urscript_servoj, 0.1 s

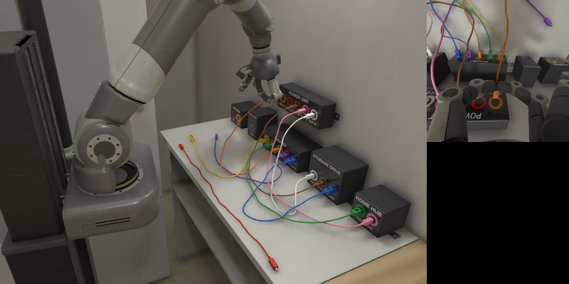R joints -2 33 44 93 -50 62 -61, 592 344 212, 22 9 -97, -19 98 5, 0, tips 0 -14 158, 30 125 156, 0 8 160, -30 126 156. Torso joints 704. Camera 123 -699 648, 22 85 -47, 97 -25 0
servoj([-0.0326, 0.5790, 0.7749, 1.6185, -0.8785, 1.0854, -1.0599])
rq_move(255)
set_thumb([0.000, -0.014, 0.158])
set_index([0.030, 0.125, 0.156])
set_middle([0.000, 0.008, 0.160])
set_ring([-0.030, 0.126, 0.156])
set_torso([0.704])

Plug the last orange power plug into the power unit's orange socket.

servoj([-0.0334, 0.6059, 0.7818, 1.5831, -0.9054, 1.1010, -1.0650])
set_thumb([0.000, -0.011, 0.156])
set_index([0.030, 0.127, 0.155])
set_middle([0.000, 0.002, 0.157])
